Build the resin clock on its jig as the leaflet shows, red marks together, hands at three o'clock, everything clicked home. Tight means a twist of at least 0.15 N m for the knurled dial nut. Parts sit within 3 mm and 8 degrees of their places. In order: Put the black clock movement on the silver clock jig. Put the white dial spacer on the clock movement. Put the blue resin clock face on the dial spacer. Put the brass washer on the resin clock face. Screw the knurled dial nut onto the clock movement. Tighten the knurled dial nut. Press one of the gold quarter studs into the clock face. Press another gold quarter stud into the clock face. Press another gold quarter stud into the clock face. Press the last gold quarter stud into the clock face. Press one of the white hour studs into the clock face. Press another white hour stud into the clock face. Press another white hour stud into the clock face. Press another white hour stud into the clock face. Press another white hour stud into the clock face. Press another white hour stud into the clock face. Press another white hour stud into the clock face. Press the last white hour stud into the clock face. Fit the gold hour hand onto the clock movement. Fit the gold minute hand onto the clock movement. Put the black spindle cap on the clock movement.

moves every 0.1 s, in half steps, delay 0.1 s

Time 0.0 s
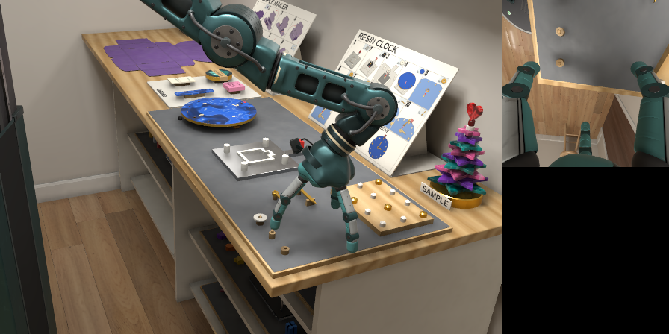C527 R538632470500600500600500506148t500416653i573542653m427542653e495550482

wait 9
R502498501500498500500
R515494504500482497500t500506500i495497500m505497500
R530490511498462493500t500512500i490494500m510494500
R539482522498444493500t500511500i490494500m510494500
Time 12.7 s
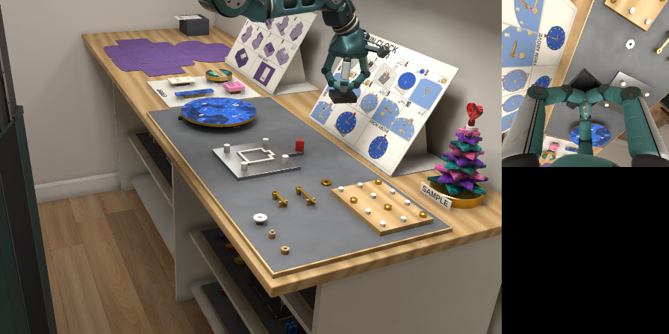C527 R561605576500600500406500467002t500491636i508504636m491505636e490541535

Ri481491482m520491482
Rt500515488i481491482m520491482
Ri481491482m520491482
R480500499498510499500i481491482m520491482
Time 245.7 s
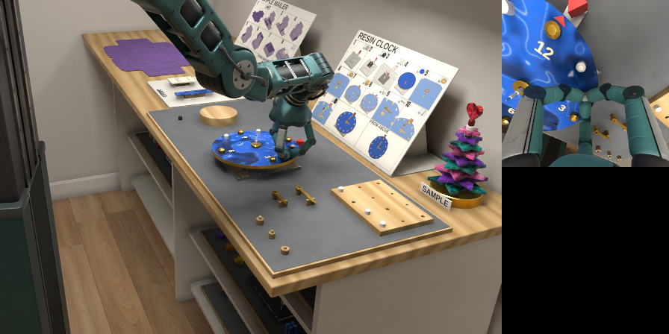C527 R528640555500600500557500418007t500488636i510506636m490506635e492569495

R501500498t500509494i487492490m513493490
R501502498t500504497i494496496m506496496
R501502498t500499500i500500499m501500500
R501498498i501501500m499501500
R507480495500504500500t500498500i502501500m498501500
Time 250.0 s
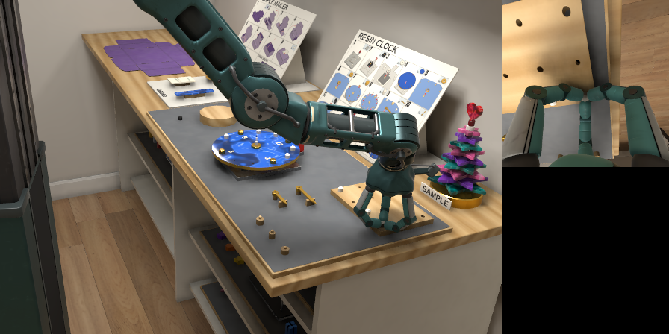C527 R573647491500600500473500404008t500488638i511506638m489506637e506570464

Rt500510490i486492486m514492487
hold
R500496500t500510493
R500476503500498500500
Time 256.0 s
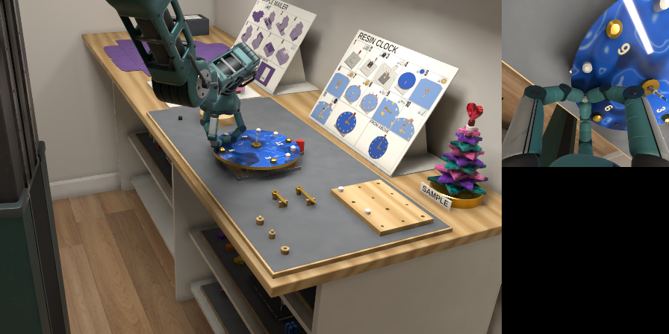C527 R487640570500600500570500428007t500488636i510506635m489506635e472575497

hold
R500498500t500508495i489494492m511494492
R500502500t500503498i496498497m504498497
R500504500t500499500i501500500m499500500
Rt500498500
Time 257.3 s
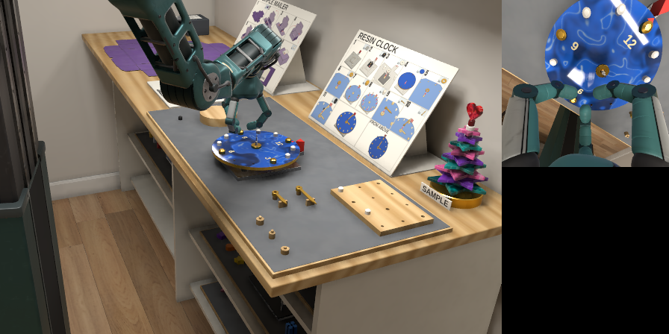C527 R505627563500600500556501417028t500478636i519511636m481511636e479575494

R600494450498524499500
R597498445500524497500
R593498439500524497500
R590500434500524500500
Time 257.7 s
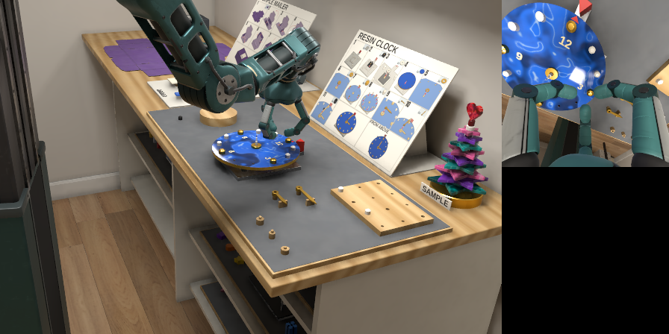C527 R526626552500600500540500408029t500477636i520511636m481511636e487574489

R587500431500524500500
R583502426500524500500
R580500424498524499500
R577500418498524499500
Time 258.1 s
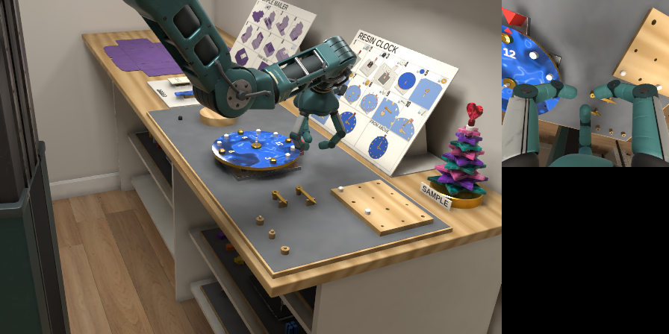C527 R545627536500600501523501403029t500477636i520511636m481511636e494573482

R572500414498522499500
R568504411500522500500
R562508408498524499500
R557520407498524499500
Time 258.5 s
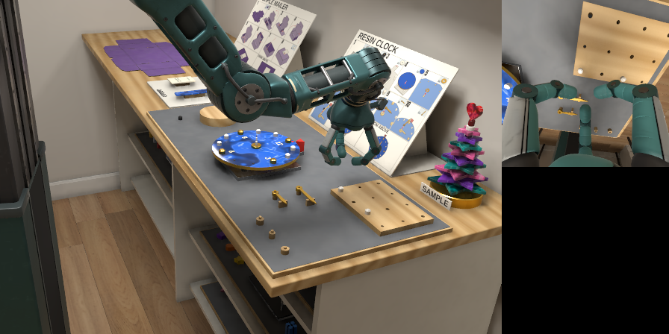C527 R559627517500600500506500400029t500477636i520511636m481511636e500572475

R549532411498522499500
R535544435500520500500
R518552463500514500500
R507544485498508499500
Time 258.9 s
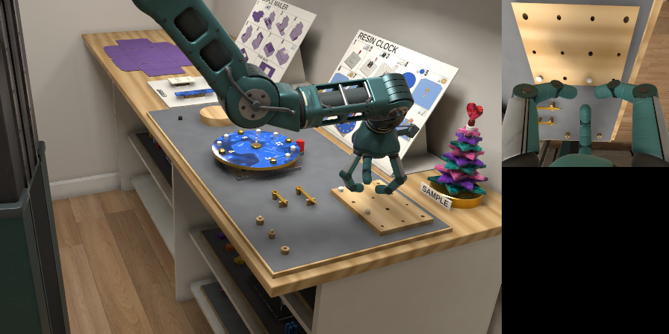C527 R567636503499600501491501400029t500477636i520511636m481511636e503572469

R503530497
R499514502
hold
hold
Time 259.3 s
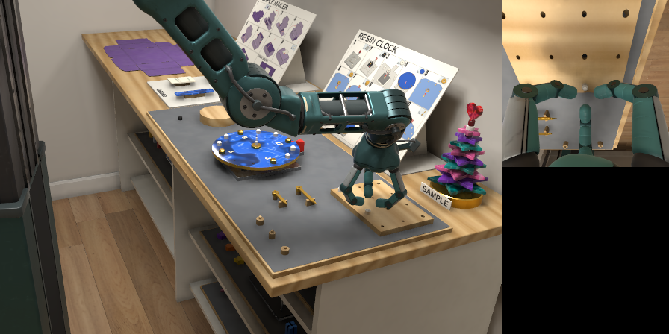C527 R567640503500600500490500401029t500477636i520511636m481511636e503571469

hold
hold
R502514501t500501500i499500500m501500500
R502526501t500504499i495497498m505497498
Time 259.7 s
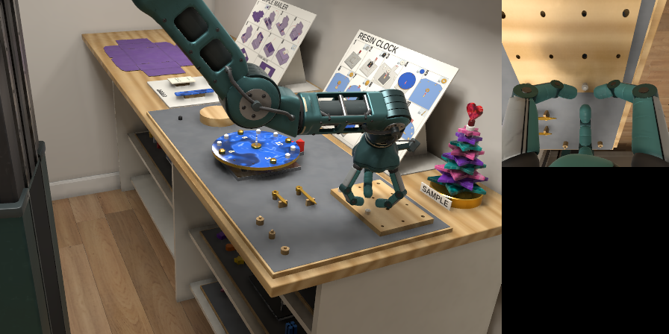C527 R567641503500600500490500400029t500477636i520511636m481511636e503572469

R502532501t500503500i498499500m502499500
R503528500t500502499i497498498m503498498
R501516498t500506497i492496495m508496495
Rt500499500i499499500m501499500
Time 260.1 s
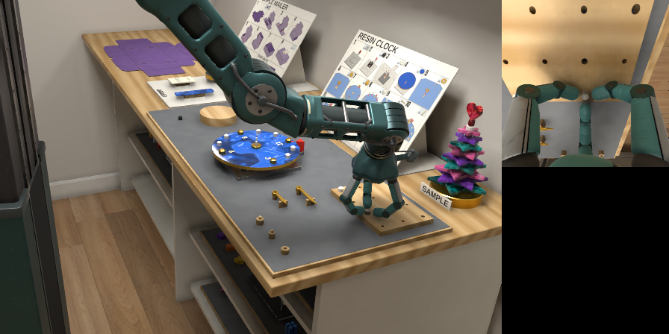C527 R568647503500600500490500400022t500481635i517510635m484509635e505570469

Rt500503499i495497498m505497498
Rt500498503i503502504m496502504
Rt500501502i500500503m500500503
Rt500503502i498499503m502499503
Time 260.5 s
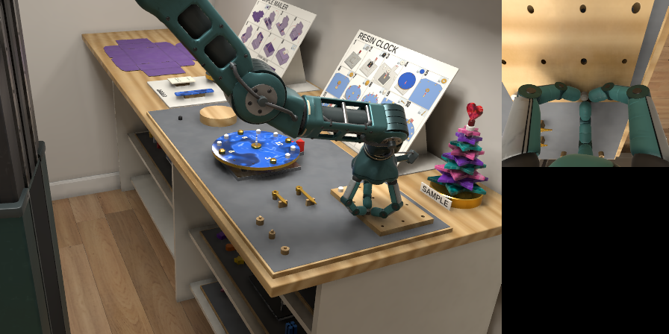C527 R568647503500600500490500400016t500482636i513508635m487508635e505570469

Rt500505501
Rt500505500i495497500m505497500
Rt500505499i495497499m505497499
Rt500501499i499499499m501499499
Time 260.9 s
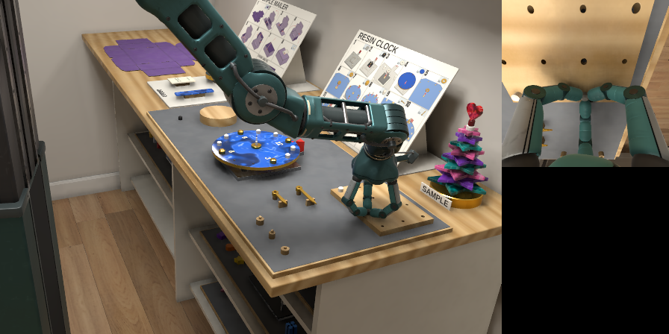C527 R568647503500600500490500400009t500486637i511506637m489506637e505570469

Rt500504497i494497495m506496495
R500502500t500509493i489493490m511493490
R502498501t500512491i485491487m515491486
R500476503500498500500t500511492m515492487
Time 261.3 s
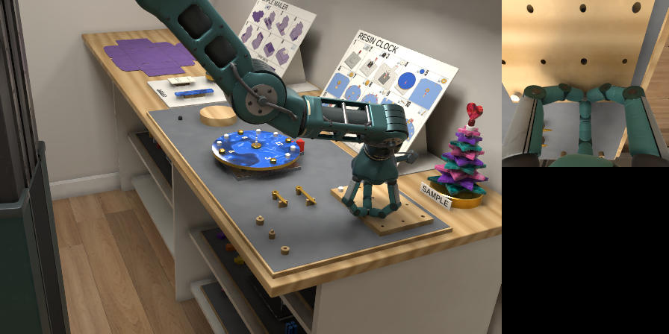C527 R568647503500600500490500400007t500488636i510506636m490506636e505570469

R494454508500494500500
R477440528500490500500
R458436551500486500500
R442448569500484500500
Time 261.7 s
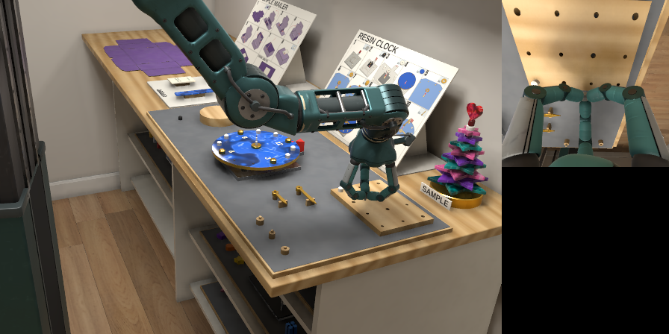C527 R563635508501600500497500400007t500488636i510506636m490506636e500573471

R430466577500484500500
R421480578500484503500
R417488574500484503500
R413496569500484500500
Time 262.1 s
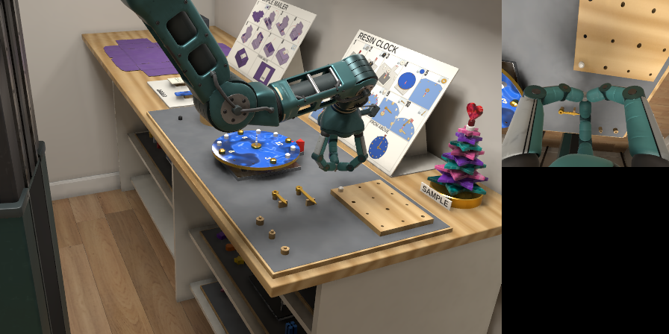C527 R547630524500600500509500400007t500488636i510506636m490506636e491577476

R410498566500482500500
R405498562502482501500
R403500555502482501500
R400502547502482501500
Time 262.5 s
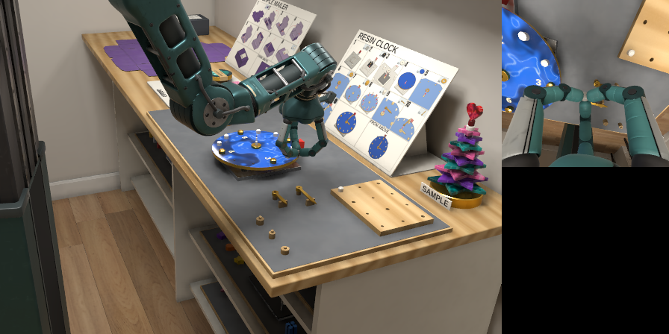C527 R530629536501600500520500402007t500488636i510506636m490506636e483580478

R401504543502484501500
R417514533499486502500
R440524520499488502500
R467528509
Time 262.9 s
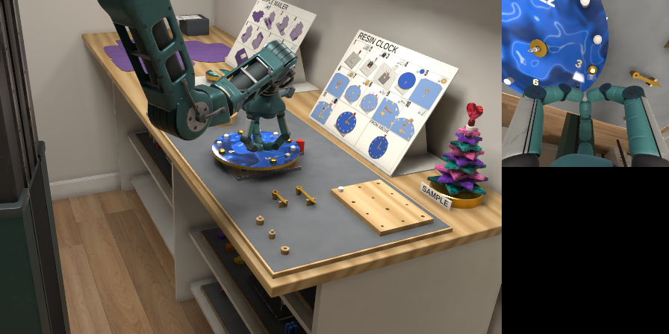C527 R510631544501600499531499405007t500488636i510506636m490506636e474583478

R490524502502498501500
R500514500
R503504500
hold
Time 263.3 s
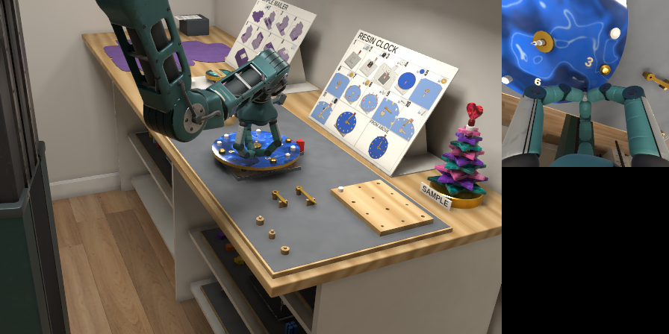C527 R508636545500600500533500406007t500488636i510506636m490506636e472583478

hold
hold
R500508500
R501516498
R500520497
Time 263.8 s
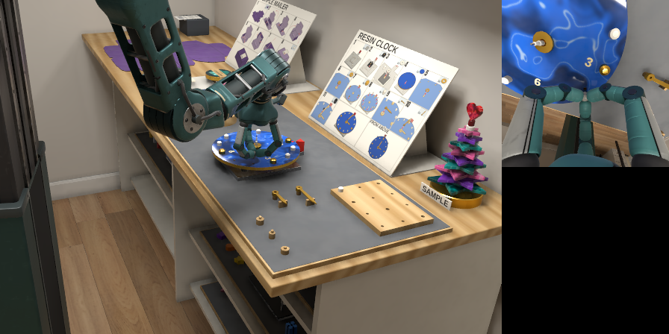C527 R508636545500600500533500406007t500488636i510506636m490506636e472583478

R500518500
R500512500
hold
hold
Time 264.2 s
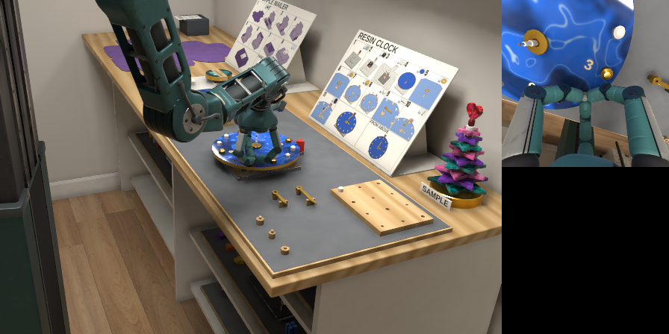C527 R508640545500600500533500406007t500488636i510506636m490506636e472583478

R502504501
R500508503
R500512503
R501516506
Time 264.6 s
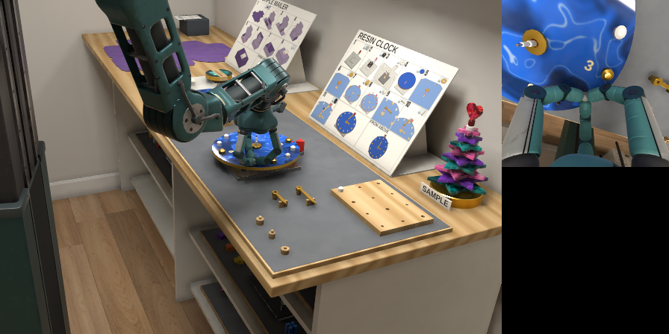C527 R508640545500600500533500406007t500488636i510506636m490506636e472583478

R501520506
R501524506
hold
hold
